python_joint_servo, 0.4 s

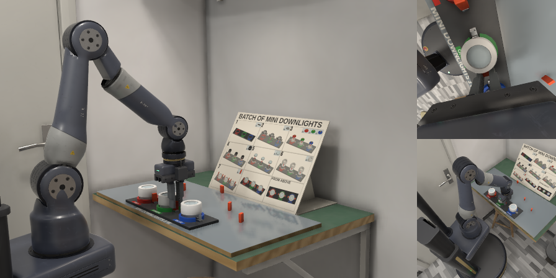R joints 22 20 110 0 49 -97, 370 -122 47, 1 0 -100, 97 -26 1, 14. Torso joints 425. Base. Camera -649 -1051 453, 78 61 -16, 61 -79 -3
arm.servo_j([0.380, 0.355, 1.927, 0.008, 0.856, -1.695])
arm.gripper.move(0.014)
torso.move(0.425)
base.move(0.000, 0.000, 0.000)

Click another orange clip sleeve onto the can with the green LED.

arm.servo_j([0.374, 0.351, 1.926, -0.004, 0.868, -1.681])
arm.gripper.move(0.026)
torso.move(0.424)
